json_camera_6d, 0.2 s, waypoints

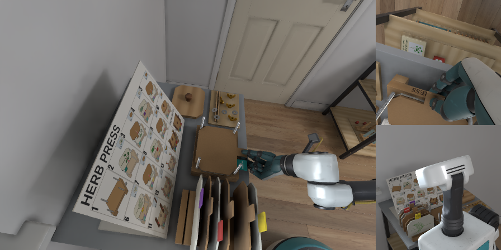R 199 100 645, -82 -32 48, 18 65 74, 0, tips 14 39 124, 23 53 126, 5 53 125, -10 43 55, -22 42 51. Base. Camera 608, 8 -59 -80
{"arm": {"position": [0.199, 0.100, 0.645], "rotation": [0.547, -0.691, 0.472, 0.184, 0.649, 0.738], "gripper": 0.000, "thumb": [0.014, 0.039, 0.124], "index": [0.023, 0.053, 0.126], "middle": [0.005, 0.053, 0.125], "ring": [-0.010, 0.043, 0.055], "little": [-0.022, 0.042, 0.051]}, "base": [0.000, 0.000, 0.000]}

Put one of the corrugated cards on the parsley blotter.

{"arm": {"position": [0.199, 0.100, 0.645], "rotation": [0.547, -0.692, 0.470, 0.186, 0.648, 0.738], "gripper": 0.004, "thumb": [0.014, 0.036, 0.124], "index": [0.023, 0.057, 0.126], "middle": [0.005, 0.056, 0.125], "ring": [-0.010, 0.043, 0.056], "little": [-0.021, 0.041, 0.052]}, "base": [0.000, 0.000, 0.000]}
